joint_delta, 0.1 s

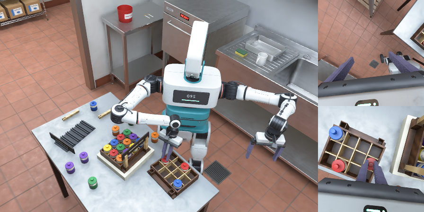R joints 92 30 -98 127 -105 92 -53, 370 -115 81, 23 -13 -97, -49 -87 0, 20. L joints 116 66 -96 98 103 -106 32, 432 378 249, 0 0 -100, -1 -100 0, 128. Torso joints 397. Base. Camera 1325 -121 1406, -72 -4 -69, -9 100 4

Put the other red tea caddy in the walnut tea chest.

R499500500500500499499512 B500500500
